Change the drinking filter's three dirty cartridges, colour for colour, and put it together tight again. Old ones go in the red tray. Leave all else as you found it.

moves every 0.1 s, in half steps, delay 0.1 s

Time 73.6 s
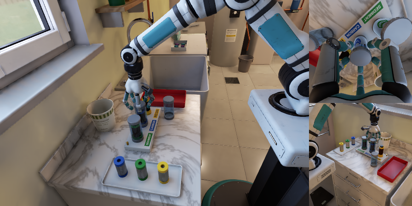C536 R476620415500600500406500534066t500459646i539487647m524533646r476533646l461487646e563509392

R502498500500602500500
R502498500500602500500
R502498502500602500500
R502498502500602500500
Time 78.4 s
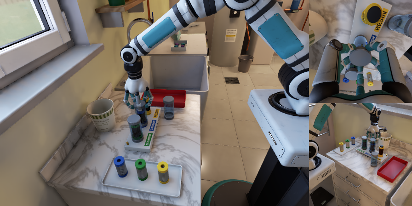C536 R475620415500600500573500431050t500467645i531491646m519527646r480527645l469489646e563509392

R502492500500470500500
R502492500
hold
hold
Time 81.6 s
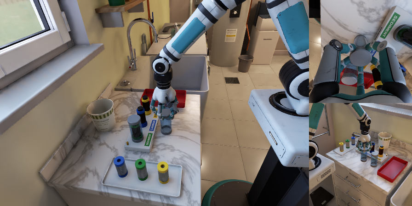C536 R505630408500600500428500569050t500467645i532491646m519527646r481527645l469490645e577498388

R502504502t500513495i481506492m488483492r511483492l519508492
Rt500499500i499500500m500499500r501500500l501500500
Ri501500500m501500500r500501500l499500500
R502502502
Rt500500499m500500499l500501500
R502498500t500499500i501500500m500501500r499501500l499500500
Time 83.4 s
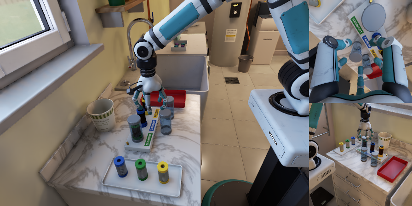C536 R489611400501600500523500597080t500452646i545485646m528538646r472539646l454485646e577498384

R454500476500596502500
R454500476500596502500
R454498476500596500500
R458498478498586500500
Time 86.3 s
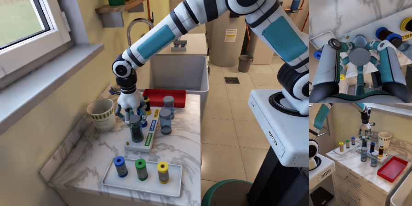C536 R471622392500600500600500507053t500463646i533489646m519526647r480527647l465488646e560510383

Rt500532482i458514470m474465469r526464470l542514472
Rt500531483i459513471
Rm475466471l541513473
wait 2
R502496500500490500500
R502496500500478500500
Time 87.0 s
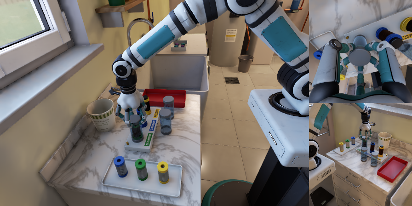C536 R471622392500600500600500508049t500466645i531491645m518525646r481526646l467489645e560510383

R502494500500456500500
R502494500500434500500
R502494498500412500500i460509473m480464472r529467471l541517473
R502494498500398500500
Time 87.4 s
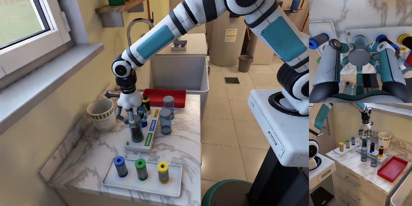C536 R471622392500600500590500545049t500466645i530493645m515526645r478525646l466488646e560510383

R504494498500394500500
R504494498500392500500
R504494498498392500500
R506494498498394500500i459512472m476466472l541513473
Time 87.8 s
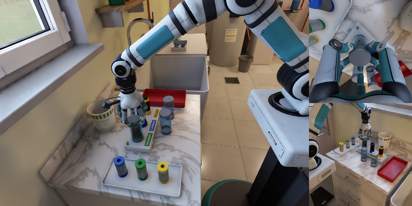C536 R470622392500600500531500595049t500466645i530491646m518525646r481526646l466490645e560510383

R506494498500394500500
R506494498500394500500
R506494498500396500500
R506496500500396500500
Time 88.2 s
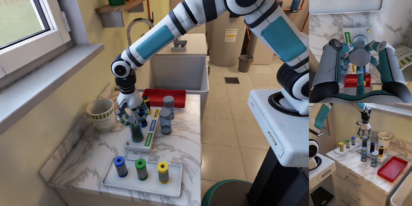C536 R470622391500600500453500588049t500466645i530491646m518525646r481526646l466490645e560510382

R506496500498394500500
R506494500498394500500
R506494502500394500500
R506496502500394500500
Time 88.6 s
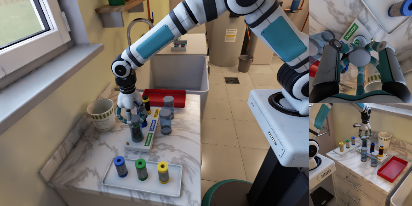C536 R470622391500600500404500529049t500466645i530491646m518525646r481526646l466490645e560510382

R506494502500394500500
R506494502500394500500
R504496504500396500500
R504494504500396500500
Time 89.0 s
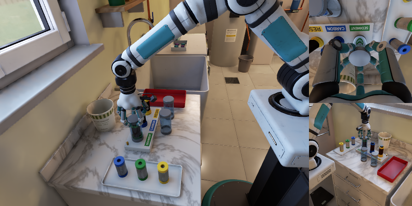C536 R470622391500600500413500451049t500466645i530491646m518525646r481526646l466490645e560510382

R504494504500394500500
R502494504500394500500
R502494504500396500500
R502494504500396500500
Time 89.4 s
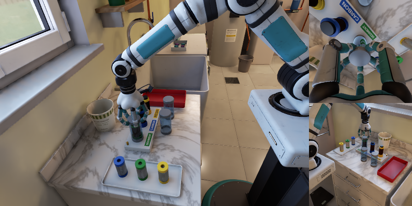C536 R471622391500600500474500403049t500466645i530491646m518525646r481526646l466490645e560510382

R500494504500396502500
R500494502500396502500
R500494502500396500500
R500494502500396500500
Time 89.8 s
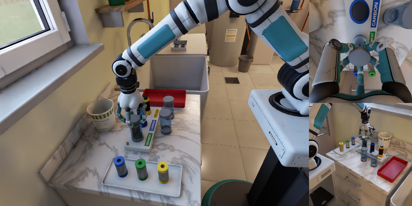C536 R471622391500600500550500414049t500466645i530491646m518525646r481526646l466490645e560510382

R500494502500396502500
R500494500500402502500
R500494500500440500500
R500496498500480500500
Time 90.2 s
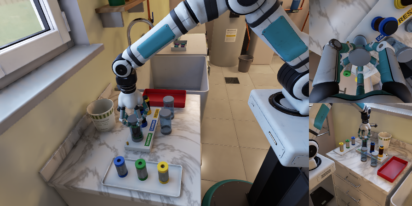C536 R471622392500600500595500469049t500466645i530491646m518525646r481526646l466490645e560510382

hold
Ri459512471
R502498500500500500500
hold
R502498500
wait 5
Rt500529485i461512473m477467474r526467473l540514474
R502496500500502500500t500515494i479506490m488482490r514482490l521507491
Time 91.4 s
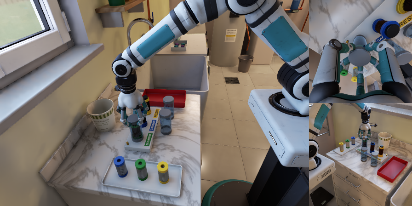C536 R471622392500600500596500473049t500466645i530491646m518525646r481526646l466490645e560510382

R500496498500504500500t500499500i499500500m500499500r500499500l501500500
R500496498498504500500i500500501m500501500r499500500l500499500
R502496500498504502500i499500500r499500500l499500500
R502498500t500500499i499500499m499500499
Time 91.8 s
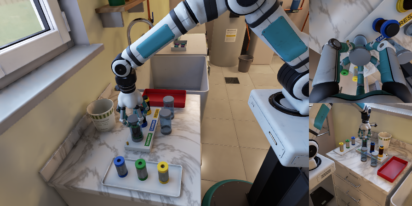C536 R471621391500600499596499471054t500464646i533490647m520527647r480528647l465489646e560510383

R502498500500504500500t500499500i500500499r499500500l499500500
R502498500500518500500t500497500i502500499m500502499r498502499l497499500
R502498500500538500500t500497500i502500499r497502499
R502498500500568500500t500498499l499499499
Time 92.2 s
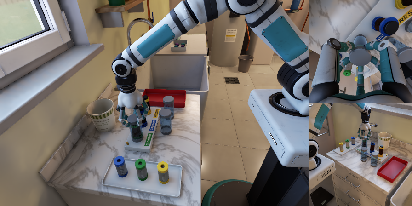C536 R471621391500600500590500457058t500461646i535489646m521529646r478530646l462489646e560510382

R502498500500590500500t500501500r499500500l501500500
R502498502500600500500l501500500
R504498502500602500500
R504498502500602500500i501500500m501501500r500501500
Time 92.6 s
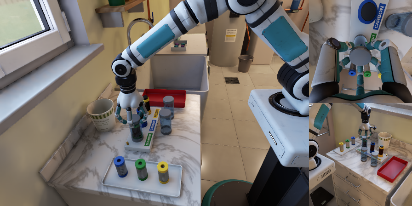C536 R471621391500600500547500412059t500462645i535489646m520529646r477530646l463489646e560510382

R502498500500602500500
R502498500500602498500t500498501i503498501m503503501r499502501l499499501
R502498502500602498500
R502498502500602500500
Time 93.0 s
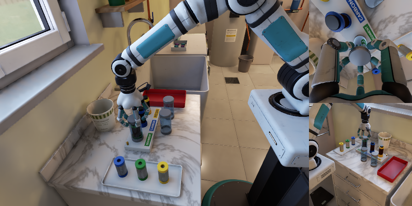C536 R471621391500600500471500404061t500461646i537489646m522531646r477532646l462488646e560510382

R504498502500602500500t500499500r499501500
R504498502500602500500t500499500m501501500
R502498502500602500500
R502498502500602500500
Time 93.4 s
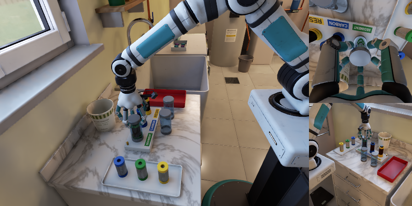C536 R471621391500600500408500461065t500460646i538488646m524533647r476533647l462488647e560510382

R502498502500602500500
R502498502500602500500
R502498502500602500500
R502498502500602500500
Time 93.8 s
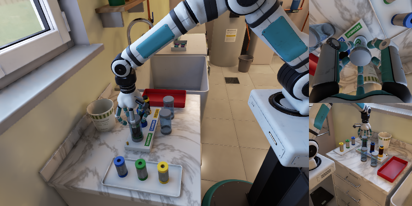C536 R471621391500600500404500528065t500460646i538488646m524533647r476533647l462488647e560510382

R502498502500602500500
R504498502500602500500
R504498502500602500500
R502498502500602500500
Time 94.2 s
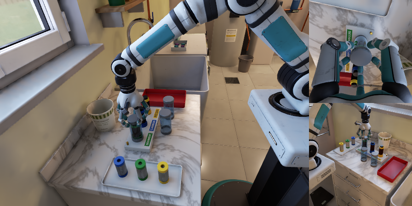C536 R471621391501600500452501588065t500460646i538488646m524533647r476533647l462488647e560510382

R502498502500602500500
R502498500500602500500
R504498500500602500500
R504498502500602500500
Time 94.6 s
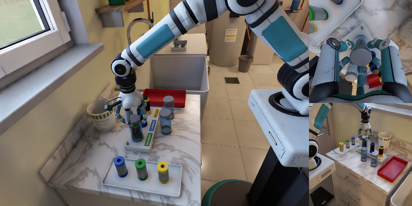C536 R471621391501600499528500596065t500460646i538488646m524533647r476533647l462488647e560510382

R502498502500602500500
R502498502502600500500
R502498502502570500500
R502498502500530500500
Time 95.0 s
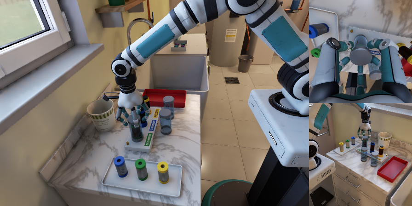C536 R471621391500600500585500552065t500460646i538488646m524533647r476533647l462488647e560510382

hold
hold
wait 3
R504500502
hold
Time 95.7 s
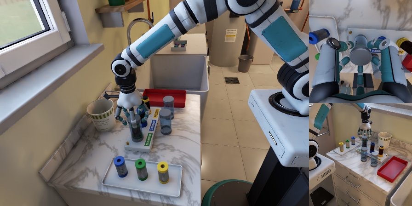C536 R471621391500600500589500546065t500460646i538488646m524533647r476533647l462488647e560510382

hold
R502498502500498502500m500499500r501500500l501500500
R502498500500496502500t500504500i496501500m498497500r503497500l505501500
R502496500500494500500m497496500r503496500
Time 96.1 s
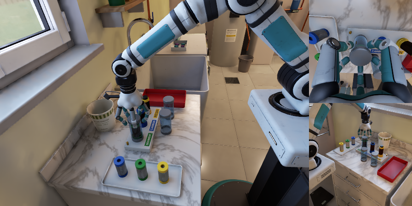C536 R471622391500600500588500547065t500460646i538488646m524533647r476533647l462488647e560510382

R502496502500490500500t500505500i496501500m497496500r503496500l505502500
R502498502500470500500t500504500i496502500m497496500r503496500l505502500
R504498502500446500500t500504500i496502500m497496500r503496500l505502500
R504498502500424500500t500499500i500499500m500499500r503496500l501500500
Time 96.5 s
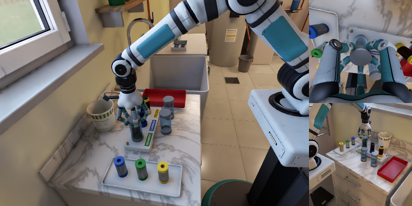C536 R471621391500600500579500562055t500465647i534489647m521529647r479529647l467489647e560510382

R504498502500408500500t500507498i490502497m494491497r506492497l510504496
R502498502500400500500t500520492i473508487m484477487r516478487l527510486
R502498500498400500500t500531483i459513474m475466474r524468474l540514473
R502498500498400500500t500533481i456513470m474464470r526465470l542515469
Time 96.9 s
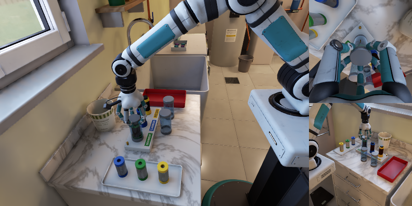C536 R471621391500600500520500598051t500466646i533491646m519528647r481526646l469490646e560510382

R502498502500398500500m475463470l541514470
R502496500500398500500t500531482i457510471r526466471
R502496500500400500500m476463471
R502496500498400500500
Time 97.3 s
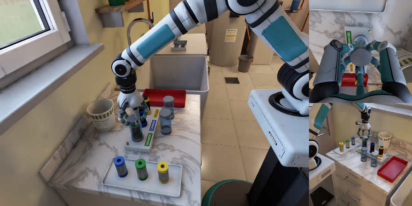C536 R471621391500600500446500584050t500467646i533492646m518528646r481526646l470490646e560510382

R502496500498400500500
R502496500500400500500
R504496500500398500500
R504496498500398500500
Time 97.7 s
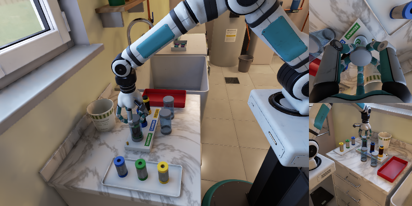C536 R471621391500600500403500524050t500467646i533491646m518528646r481526646l470490646e560510382

R504496498500400500500
R504496498498400500500i457509471m477462470r527467471l541515470
R504496498498400500500
R504496498500400500500
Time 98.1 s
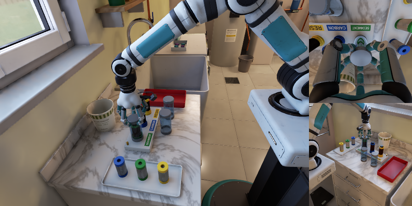C536 R470621392500600500414500450050t500467646i533491646m519528646r481526646l470490646e560510382

R506496498500398500500
R506496498500398500500
R506496500500400500500
R506496500500400500500
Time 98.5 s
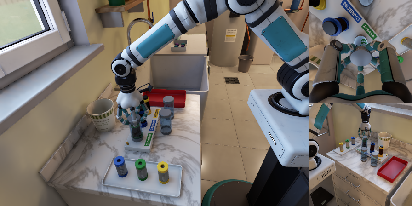C536 R470621391500600500473500404050t500467646i533491646m519527646r481526646l470490646e560510382

R506496500500400500500
R506496500500400500500
R506496500500398500500
R506496502498398500500
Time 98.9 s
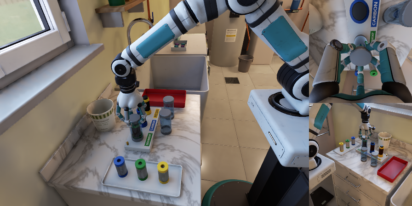C536 R470621391500600500556500417050t500467646i533491646m519527646r481526646l470490646e560510382

R506496502498400500500
R506496502500402500500
R506496502500430500500
R504496502500470500500
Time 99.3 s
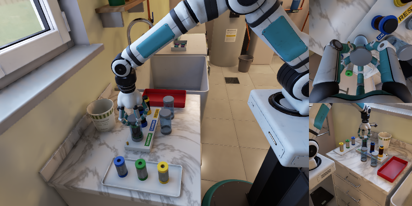C536 R471621391500600500594500466050t500467646i533490646m519527646r482526646l470490646e560510382

hold
Ri457509471m477463471r526467472l540514471
Rt500529484i460510475m478466474r524469475l537513475
Rt500514495i480504492m489482492r512485492l519507492
R504496504500504500500t500499500i499500500m499500500r500499500l501500500
R504496504500506500500i501500500m500501500r500501500l499500500
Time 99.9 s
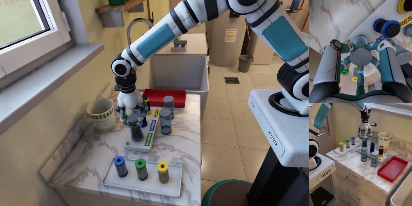C536 R471621391500600500596500473050t500467646i533490646m520527646r482526646l470490646e560510382

hold
R504498504498502500500t500500499m500500499r500500499l500500499
R504498502498504500500t500499499i501500499m501501499r500501499l500500499
R504498502500516500500t500496500i504499500m503504500r497504500l495499500
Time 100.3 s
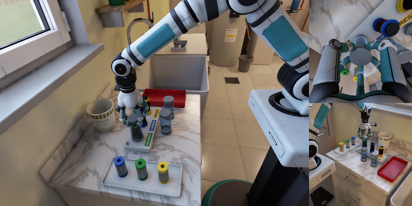C536 R471621391500600500596500471055t500464646i535489647m521529646r480528646l467489647e561510382

R502498502500530500500t500495500i505498500r496506500l494498500
R502498502500556500500t500495501i503498501r496504501l494498500
R502498502500584500500t500498500i501499500l497499500
R502498502500598500500l499500500
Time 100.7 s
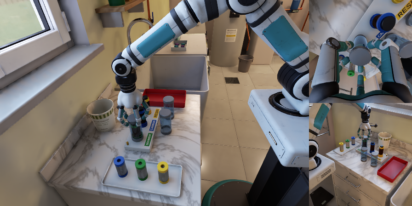C536 R471621391500600500585500448065t500459646i539488646m523532646r477533646l462488646e560510382

R502498502500602500500t500501500
R502498502500602500500
R502498502500602500500
R502498502500602500500
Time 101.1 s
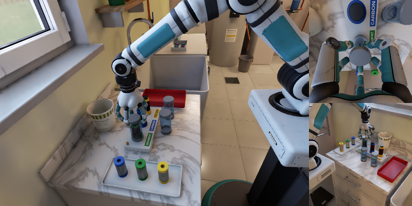C536 R471621391500600500525500403066t500459646i539488646m524533646r476533647l461488646e561510382

R504498502500602500500
R504498500500602500500
R502498500498602500500
R502498502498602500500
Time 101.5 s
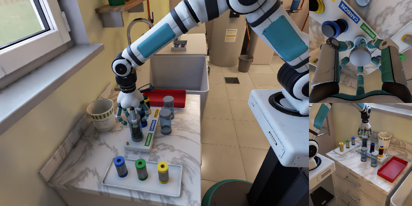C536 R471621391500600500450500414065t500459646i539488646m524533646r476533647l461488646e561509382

R502498504500602498500
R502498502500602498500
R502498500500602500500
R504498502500602500500
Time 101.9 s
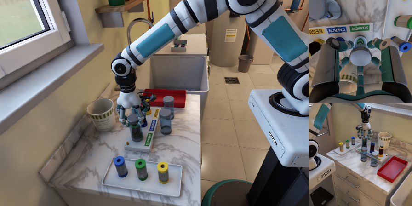C536 R471621391500600500403500474065t500459646i539488646m524533646r476533647l461488646e560510382

R504498502500602500500
R502498502500602500500
R502498502500602500500
R502498502500602500500
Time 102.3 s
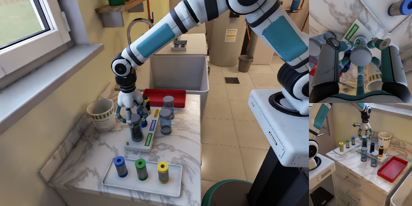C536 R471621391500600500413500550065t500459646i539488646m524533646r476533647l461488646e560510382

R502498502500602500500
R502498502500602500500
R504498502500602500500
R504498502500602500500
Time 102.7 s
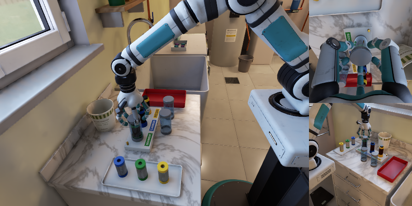C536 R471621391500600500473500596065t500459646i539488646m524533646r476533647l461488646e560510382

R502498500500602500500
R502498500500602500500
R502498502500602500500
R502498502500602500500
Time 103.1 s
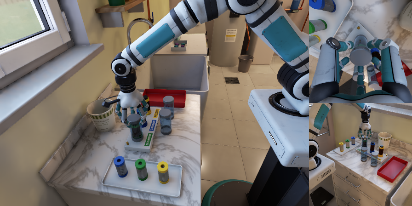C536 R471621391500600499557500582065t500459646i539488646m524533646r476533647l461488646e560510382

R502498502500582500500
R504498502500542500500
hold
R502498502
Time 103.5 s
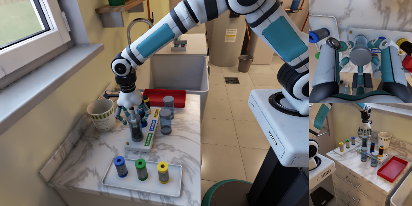C536 R471621391500600499589500546065t500459646i539488646m524533646r476533647l461488646e560510383

hold
Rt500503500i498501500m499498500r502497500l503501500
R504498502500496500500t500505500i496501500m497496500r503496500l505501500
R504498502500494500500r503496500
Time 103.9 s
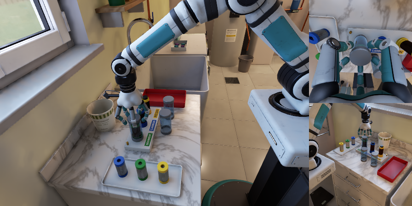C536 R471621391500600499589500547063t500461646i538488646m523532646r477532647l462488646e560510383

R502498502500494500500t500505500i496501500m497496500r503496500l505501500
R502498500500484500500t500499500i496501500m497496500r503496500l504501500
R502498500500462500500t500499500i496501500r503496500l504502500
R502498502500436502500i500499500m501500500r501500500l505502500
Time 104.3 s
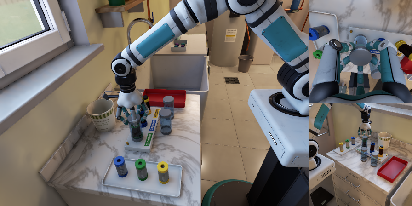C536 R471621391501600500583500556055t500463647i535489647m520529647r479528647l467489647e560510382

R502498502500416502500t500512496i485504494m491487494r510487493l515505494
R502498500500404500500t500525489i469510483m481473483r520473482l531510483
R502498500500400500500t500534481i456514470m474463469r527464469l542515469
R502498502500400500500t500532482i457513471m475463470l541514470
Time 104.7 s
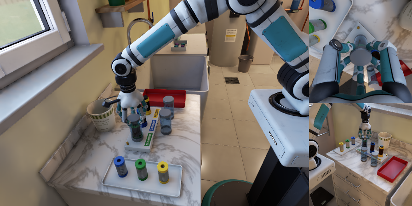C536 R471621391500600500532500595050t500466646i533491646m519528646r481526646l469489646e560510382

R502496500498398500500t500531483i458511472l540514471
R502496500498398500500
R502496500500400500500
R502496500500400502500
